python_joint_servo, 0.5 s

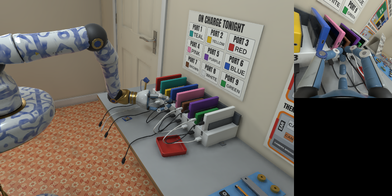R joints 2 77 16 91 -143 88 -109, 702 -63 878, 81 -59 -2, -59 -81 -2, 7, tips 0 -9 145, 12 6 147, -10 5 147. Torso joints 578. Base. Camera 198 -784 1367, 42 77 -47, 89 -46 4
arm.servo_j([0.035, 1.344, 0.280, 1.589, -2.504, 1.542, -1.903])
arm.gripper.move(0.007)
arm.move_thumb(0.000, -0.009, 0.145)
arm.move_index(0.012, 0.006, 0.147)
arm.move_middle(-0.010, 0.005, 0.147)
torso.move(0.578)
base.move(0.000, 0.000, 0.000)

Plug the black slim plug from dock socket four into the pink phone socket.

arm.servo_j([0.034, 1.340, 0.274, 1.588, -2.514, 1.528, -1.907])
arm.gripper.move(0.001)
arm.move_thumb(0.000, -0.006, 0.144)
arm.move_index(-0.008, 0.001, 0.136)
arm.move_middle(0.010, 0.001, 0.136)
